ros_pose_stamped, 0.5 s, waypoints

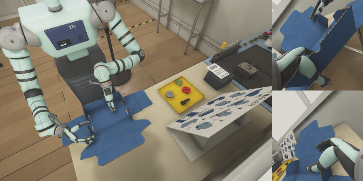R 561 -93 869, 4 99 -14, 100 -4 -7, 58, tips 13 4 104, 18 75 105, 4 74 105. L 433 47 794, 1 1 -100, -99 13 -1, 81, tips 13 6 103, 18 -89 104, 3 -90 105. Base. Camera 859 9 1463, -52 26 -81, 49 87 -4
right_pose: {position: {x: 0.5615, y: -0.0931, z: 0.8688}, orientation: {x: -0.560, y: -0.506, z: -0.456, w: 0.470}}
right_gripper: {position: 0.0576}
right_thumb: {thumb_x: 0.0128, thumb_y: 0.0042, thumb_z: 0.1044}
right_index: {index_x: 0.0177, index_y: 0.0745, index_z: 0.1052}
right_middle: {middle_x: 0.0036, middle_y: 0.0742, middle_z: 0.1050}
left_pose: {position: {x: 0.4332, y: 0.0473, z: 0.7937}, orientation: {x: -0.658, y: 0.753, z: -0.002, w: 0.008}}
left_gripper: {position: 0.0806}
left_thumb: {thumb_x: 0.0133, thumb_y: 0.0057, thumb_z: 0.1029}
left_index: {index_x: 0.0181, index_y: -0.0891, index_z: 0.1042}
left_middle: {middle_x: 0.0035, middle_y: -0.0899, middle_z: 0.1051}
base: {forward: 0.0000, left: 0.0000, turn_left: 0.000}

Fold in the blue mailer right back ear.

right_pose: {position: {x: 0.5381, y: -0.0918, z: 0.8631}, orientation: {x: -0.561, y: -0.506, z: -0.456, w: 0.471}}
right_gripper: {position: 0.0577}
right_thumb: {thumb_x: 0.0130, thumb_y: 0.0036, thumb_z: 0.1041}
right_index: {index_x: 0.0176, index_y: 0.0747, index_z: 0.1052}
right_middle: {middle_x: 0.0036, middle_y: 0.0743, middle_z: 0.1050}
left_pose: {position: {x: 0.4318, y: 0.0482, z: 0.7851}, orientation: {x: -0.656, y: 0.754, z: 0.012, w: -0.008}}
left_gripper: {position: 0.0676}
left_thumb: {thumb_x: 0.0136, thumb_y: 0.0059, thumb_z: 0.1030}
left_index: {index_x: 0.0181, index_y: -0.0893, index_z: 0.1041}
left_middle: {middle_x: 0.0035, middle_y: -0.0789, middle_z: 0.1081}
base: {forward: 0.0000, left: -0.0002, turn_left: 0.000}
